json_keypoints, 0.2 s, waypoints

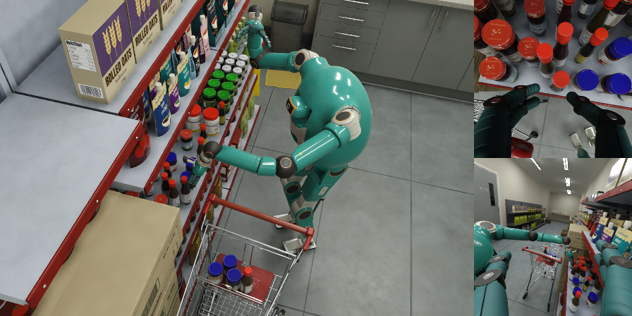R 300 -242 1329, 31 95 -7, 94 -29 20, 126, tips 0 -75 146, 12 74 147, -12 74 147. L 682 167 935, 39 -17 -90, -39 -92 0, 40, tips 0 29 145, 12 -28 146, -12 -28 146. Base. Camera 832 1385 2412, -19 -65 -74, -97 25 3
{"right": {"points": [262.7, -356.2, 1337.4, 231.4, -221.1, 1314.9, 368.1, -263.6, 1344.0], "thumb": [0.0, -74.9, 145.6], "index": [11.5, 73.6, 146.7], "middle": [-11.5, 73.6, 146.7]}, "left": {"points": [634.4, 187.4, 1043.7, 669.8, 139.5, 935.3, 693.4, 195.0, 935.2], "thumb": [0.0, 29.4, 145.0], "index": [11.5, -27.9, 146.3], "middle": [-11.5, -28.2, 146.4]}, "base": [0.0, 0.0, 0.000]}

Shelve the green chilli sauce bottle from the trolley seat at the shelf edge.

{"right": {"points": [262.5, -355.8, 1337.7, 231.2, -220.7, 1315.2, 368.0, -263.2, 1344.3]}, "left": {"points": [612.0, 228.7, 1055.7, 650.1, 182.9, 947.3, 670.4, 240.0, 947.2], "thumb": [0.0, 29.3, 145.4], "index": [11.5, -28.0, 146.2], "middle": [-11.5, -27.7, 146.8]}, "base": [-0.1, 0.1, 0.000]}
